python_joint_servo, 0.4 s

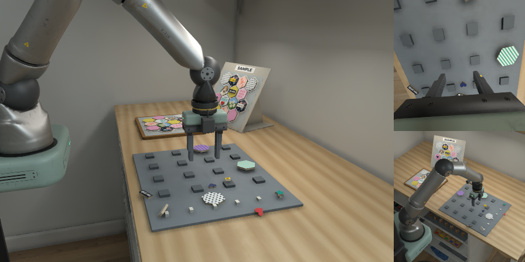R joints 36 34 18 105 -15 43 -95, 509 -186 895, 0 0 -100, 100 -8 0, 62. Torso joints 514. Camera 264 -940 1230, 27 91 -32, 96 -29 0
arm.servo_j([0.625, 0.598, 0.320, 1.841, -0.263, 0.749, -1.658])
arm.gripper.move(0.062)
torso.move(0.514)

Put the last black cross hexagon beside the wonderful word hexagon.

arm.servo_j([0.798, 0.682, 0.324, 1.719, -0.294, 0.790, -1.912])
